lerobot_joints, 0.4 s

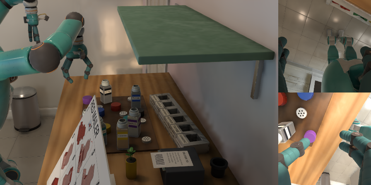R joints 105 89 -59 121 -67 98 55, 396 -264 161, -1 3 -100, -100 -7 1, 53, tips 0 -36 145, 12 34 146, -12 34 146. L joints 132 85 -72 130 -53 97 -13, 321 196 220, 0 0 -100, 0 -100 0, 126, tips 0 75 145, 12 -74 147, -12 -74 147. Torso joints 426. Base. Camera 47 -1459 617, 43 81 -40, 88 -47 0
{"right_j1.pos": 104.9, "right_j2.pos": 89.4, "right_j3.pos": -59.1, "right_j4.pos": 120.6, "right_j5.pos": -66.9, "right_j6.pos": 98.4, "right_j7.pos": 55.4, "right_grip.pos": 42, "right_thumb_x.pos": 0.0, "right_thumb_y.pos": -35.5, "right_thumb_z.pos": 145.3, "right_index_x.pos": 11.5, "right_index_y.pos": 34.3, "right_index_z.pos": 146.5, "right_middle_x.pos": -11.5, "right_middle_y.pos": 34.3, "right_middle_z.pos": 146.5, "left_j1.pos": 132.2, "left_j2.pos": 85.0, "left_j3.pos": -71.9, "left_j4.pos": 129.6, "left_j5.pos": -52.9, "left_j6.pos": 97.1, "left_j7.pos": -12.9, "left_grip.pos": 100, "left_thumb_x.pos": 0.0, "left_thumb_y.pos": 75.1, "left_thumb_z.pos": 145.4, "left_index_x.pos": 11.5, "left_index_y.pos": -74.1, "left_index_z.pos": 146.5, "left_middle_x.pos": -11.5, "left_middle_y.pos": -74.1, "left_middle_z.pos": 146.5, "t1.pos": 425.7, "forward.pos": 0.0, "left.pos": 0.0, "turn_left.pos": 0.0}

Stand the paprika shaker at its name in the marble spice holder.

{"right_j1.pos": 111.6, "right_j2.pos": 89.0, "right_j3.pos": -65.7, "right_j4.pos": 121.0, "right_j5.pos": -66.5, "right_j6.pos": 98.1, "right_j7.pos": 53.5, "right_grip.pos": 42, "right_thumb_x.pos": 0.0, "right_thumb_y.pos": -35.6, "right_thumb_z.pos": 145.2, "right_index_x.pos": 11.5, "right_index_y.pos": 34.6, "right_index_z.pos": 146.5, "right_middle_x.pos": -11.5, "right_middle_y.pos": 34.6, "right_middle_z.pos": 146.5, "left_j1.pos": 132.5, "left_j2.pos": 85.1, "left_j3.pos": -71.7, "left_j4.pos": 129.5, "left_j5.pos": -52.7, "left_j6.pos": 97.3, "left_j7.pos": -12.9, "left_grip.pos": 100, "left_thumb_x.pos": 0.0, "left_thumb_y.pos": 75.1, "left_thumb_z.pos": 145.4, "left_index_x.pos": 11.5, "left_index_y.pos": -74.1, "left_index_z.pos": 146.5, "left_middle_x.pos": -11.5, "left_middle_y.pos": -74.1, "left_middle_z.pos": 146.5, "t1.pos": 424.3, "forward.pos": 0.0, "left.pos": 0.0, "turn_left.pos": 0.0}
